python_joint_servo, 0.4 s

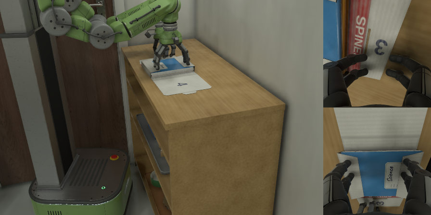R joints -28 2 50 61 123 145 -52, 482 20 39, 0 1 -100, -93 -37 -1, 121, tips 18 -68 147, 18 69 146, -18 68 147, -18 -68 147. L joints 8 -24 51 85 137 138 67, 437 211 3, 9 -15 -98, -56 81 -17, 44, tips 18 32 131, 18 -28 131, -18 -28 131, -18 28 130. Torso joints 649. Base. Camera 591 -1445 545, -10 89 -44, 100 9 -5
right.servo_j([-0.490, 0.028, 0.866, 1.057, 2.138, 2.535, -0.902])
right.gripper.move(0.121)
right.move_thumb(0.018, -0.068, 0.147)
right.move_index(0.018, 0.069, 0.146)
right.move_middle(-0.018, 0.068, 0.147)
right.move_ring(-0.018, -0.068, 0.147)
left.servo_j([0.147, -0.413, 0.893, 1.480, 2.389, 2.416, 1.166])
left.gripper.move(0.044)
left.move_thumb(0.018, 0.032, 0.131)
left.move_index(0.018, -0.028, 0.131)
left.move_middle(-0.018, -0.028, 0.131)
left.move_ring(-0.018, 0.028, 0.130)
torso.move(0.649)
base.move(0.000, 0.000, 0.000)

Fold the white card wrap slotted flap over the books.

right.servo_j([-0.491, 0.016, 0.843, 1.086, 2.161, 2.506, -0.875])
right.gripper.move(0.118)
right.move_thumb(0.018, -0.067, 0.147)
right.move_index(0.018, 0.067, 0.147)
right.move_middle(-0.018, 0.067, 0.147)
right.move_ring(-0.018, -0.066, 0.147)
left.servo_j([0.215, -0.350, 0.962, 1.307, 2.371, 2.599, 1.028])
left.gripper.move(0.028)
left.move_thumb(0.018, 0.023, 0.131)
left.move_ring(-0.018, 0.028, 0.131)
